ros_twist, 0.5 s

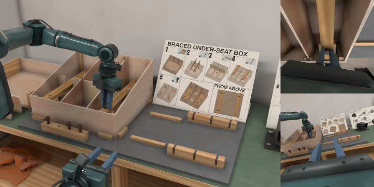R 384 -29 181, 58 82 0, 82 -58 0, 40. L 427 369 121, -8 -6 -99, 65 -76 0, 16. Base. Camera 331 -756 723, 18 88 -44, 98 -20 1

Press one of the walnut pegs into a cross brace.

right_twist: {linear: {x: 0.000, y: 0.000, z: 0.000}, angular: {x: 0.00, y: 0.00, z: 0.00}}
right_gripper: {position: 0.040}
left_twist: {linear: {x: 0.000, y: 0.000, z: 0.008}, angular: {x: -0.01, y: 0.00, z: -0.01}}
left_gripper: {position: 0.032}
cmd_vel: {linear: {x: 0.000, y: 0.000}, angular: {z: 0.000}}
